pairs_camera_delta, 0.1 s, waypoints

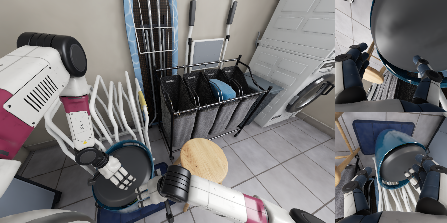R -62 330 474, -37 58 73, -85 12 -52, 95, tips 0 -56 146, 23 61 147, 0 57 147, -23 64 147. L -216 313 559, 36 70 62, -65 -29 71, 105, tips 0 62 145, 23 -60 147, 0 -60 146, -23 -62 147. Camera 1128, 0 -74 -67

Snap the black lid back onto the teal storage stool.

R: position x=+0 y=+1 z=+1 rotation rx=-0.7 ry=-0.1 rz=+0.1 grip=+1 thumb thumb_x=+1 thumb_y=-1 thumb_z=+0 index index_x=+0 index_y=+0 index_z=+0 middle middle_x=+0 middle_y=+0 middle_z=+0 ring ring_x=+0 ring_y=+0 ring_z=+0 | L: position x=+0 y=+10 z=+9 grip=-1 thumb thumb_x=+0 thumb_y=+0 thumb_z=+0 index index_x=+0 index_y=+0 index_z=+0 middle middle_x=+0 middle_y=+0 middle_z=+0 ring ring_x=+0 ring_y=+0 ring_z=+0
